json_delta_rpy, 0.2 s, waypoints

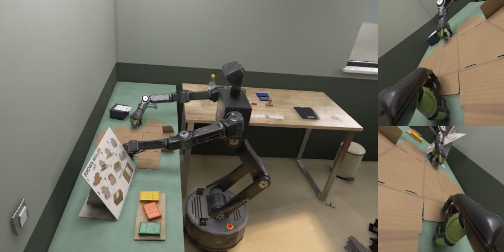R 663 -172 1, 9 18 -98, 41 89 21, 22, tips 16 21 106, 17 73 107, 6 43 74, -10 40 66, -21 39 60. L 669 173 1, 8 -19 -98, -38 90 -21, 22, tips 17 -21 106, 16 -73 108, 6 -44 74, -10 -41 66, -21 -40 59. Base. Camera 458 1694 1130, -8 -86 -50, -99 4 9

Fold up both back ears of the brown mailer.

{"right": {"position": {"x": -1.3, "y": 6.2, "z": -4.0}, "rotation": {"roll": -0.1, "pitch": 0.0, "yaw": 0.0}, "thumb": {"thumb_x": 0.1, "thumb_y": -0.5, "thumb_z": -0.2}, "index": {"index_x": 0.0, "index_y": -0.1, "index_z": -0.1}, "middle": {"middle_x": 0.0, "middle_y": 0.0, "middle_z": -0.1}, "ring": {"ring_x": -0.1, "ring_y": -0.1, "ring_z": -0.1}, "little": {"little_x": -0.5, "little_y": 0.1, "little_z": -0.4}}, "left": {"position": {"x": -1.9, "y": -7.3, "z": -5.1}, "rotation": {"roll": 0.1, "pitch": 0.0, "yaw": -0.1}, "grip": 0.24, "thumb": {"thumb_x": 0.4, "thumb_y": -0.6, "thumb_z": 0.7}, "index": {"index_x": -0.2, "index_y": 0.2, "index_z": -0.1}, "middle": {"middle_x": 0.6, "middle_y": -0.2, "middle_z": 0.1}, "ring": {"ring_x": 0.0, "ring_y": 0.0, "ring_z": 0.1}, "little": {"little_x": 0.2, "little_y": 0.0, "little_z": 0.0}}, "base": {"forward": 0.0, "left": 0.1, "turn_left": 0.0}}
